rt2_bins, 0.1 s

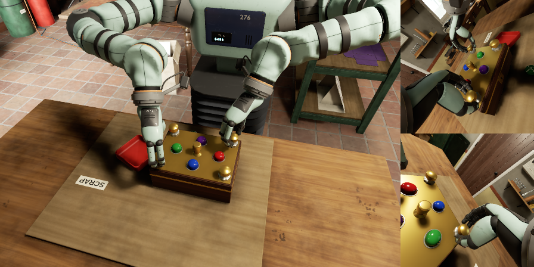R 604 -76 116, 0 -1 -100, 95 30 0, 26, tips 12 20 104, 20 59 106, 5 59 105. L 505 75 115, -1 0 -100, -89 46 1, 25, tips 13 -21 104, 20 -58 105, 5 -59 106. Base. Camera 946 119 558, -68 -20 -70, -26 97 -2

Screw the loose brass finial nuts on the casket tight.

0 128 128 128 128 128 170 169 128 127 128 128 128 128 128 128 128 128 128 128 128 128 170 175 128 128 128 128 128 128 128 128 128 128 128 128
